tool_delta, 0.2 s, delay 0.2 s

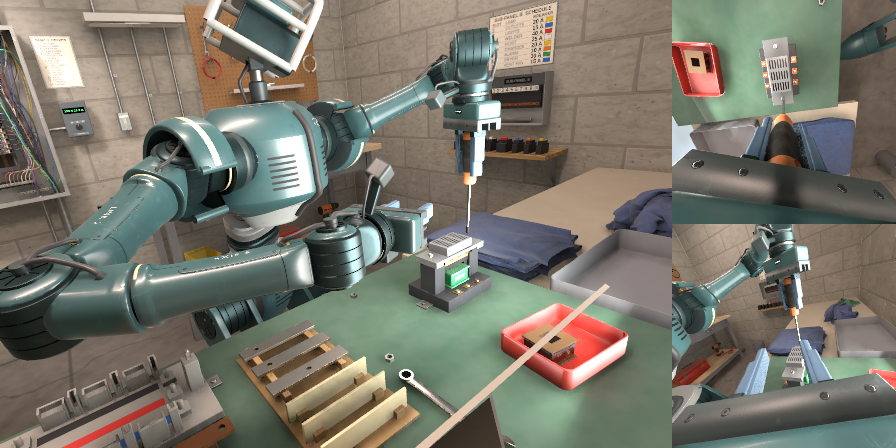R 97 181 556, 55 5 83, 83 0 -55, 44. L 240 159 713, 0 100 0, -27 0 96, 33. Base. Camera 401, -3 33 94, 99 10 0

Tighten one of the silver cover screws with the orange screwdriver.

R500500500 L501501497500500393467 B500500500
